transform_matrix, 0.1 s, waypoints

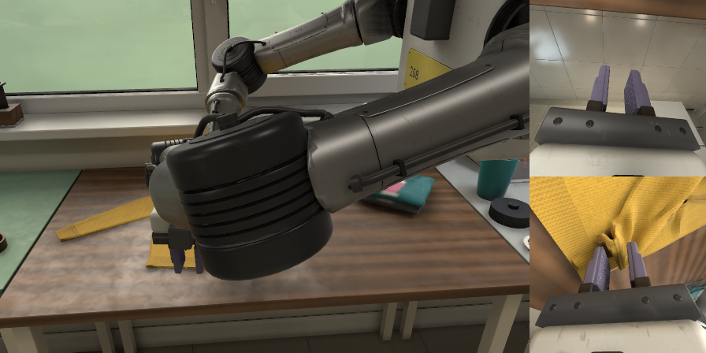R 426 -128 42, -5 -42 -91, -11 -90 42, 26. L 477 71 143, 0 0 -100, -99 11 0, 24. Base. Camera 398 636 584, -7 -89 -46, -100 8 -1
right matrix: 0.993 -0.110 -0.045 0.426 -0.119 -0.900 -0.420 -0.128 0.006 0.423 -0.906 0.042; gripper: 0.026
left matrix: -0.111 -0.994 -0.003 0.477 -0.994 0.111 -0.001 0.071 0.001 0.003 -1.000 0.143; gripper: 0.024
base: 0.000 0.000 0.000

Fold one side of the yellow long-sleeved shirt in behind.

right matrix: 0.993 -0.105 -0.047 0.428 -0.115 -0.901 -0.417 -0.114 0.002 0.420 -0.908 0.075
left matrix: -0.111 -0.994 -0.003 0.477 -0.994 0.111 -0.001 0.071 0.002 0.003 -1.000 0.143
